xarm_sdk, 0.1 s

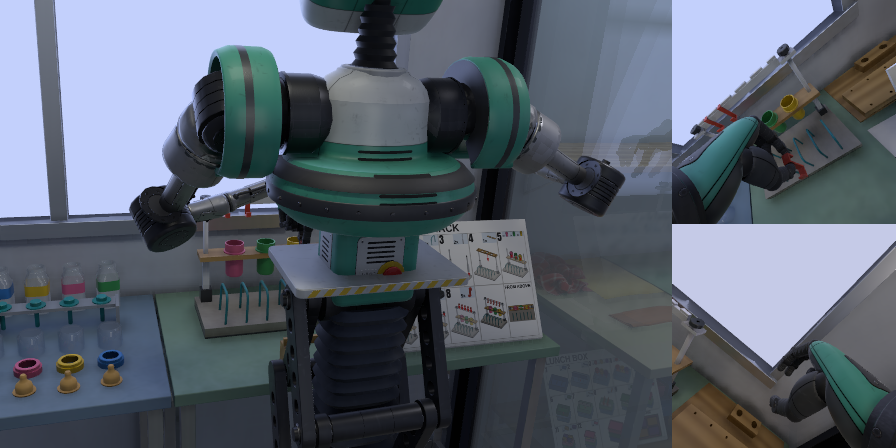R 510 -335 356, 40 7 -91, 90 16 41, 38, tips 15 20 124, 24 73 126, 7 73 125, -9 40 66, -21 39 60. L 395 -22 223, 0 -1 -100, -100 0 0, 4, tips 15 -32 124, 16 -58 126, 7 -44 65, -10 -42 57, -22 -41 52. Base. Camera -945 391 724, 89 -33 -31, -32 -94 6
right.set_servo_cartesian([509.7, -335.0, 355.9, 156.1, -0.1, 100.2])
right.set_gripper_position(338)
right.move_thumb(14.5, 20.2, 124.1)
right.move_index(23.6, 73.3, 125.9)
right.move_middle(6.7, 73.4, 125.4)
right.move_ring(-9.5, 40.0, 65.9)
right.move_little(-21.0, 39.3, 59.5)
left.set_servo_cartesian([394.9, -21.8, 223.1, 179.7, -0.5, -90.1])
left.set_gripper_position(37)
left.move_thumb(14.9, -32.0, 124.3)
left.move_index(15.8, -57.9, 125.7)
left.move_middle(6.6, -44.4, 65.0)
left.move_ring(-10.3, -42.4, 57.2)
left.move_little(-21.5, -40.8, 52.2)
base.move(0.0, 0.0, 0.0)

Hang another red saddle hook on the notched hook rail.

right.set_servo_cartesian([509.8, -334.8, 356.0, 156.1, -0.1, 100.2])
right.move_thumb(14.7, 20.2, 124.1)
right.move_middle(6.6, 74.0, 125.4)
right.move_ring(-9.5, 39.9, 65.9)
right.move_little(-20.8, 39.3, 59.6)
left.set_servo_cartesian([441.8, -8.6, 256.6, 179.9, -0.5, -90.0])
left.set_gripper_position(0)
left.move_thumb(15.4, -39.2, 122.5)
left.move_index(17.0, -49.2, 122.9)
left.move_middle(6.5, -44.3, 65.2)
left.move_ring(-10.5, -42.7, 57.1)
left.move_little(-21.1, -40.8, 52.1)
base.move(0.0, 0.1, 0.0)
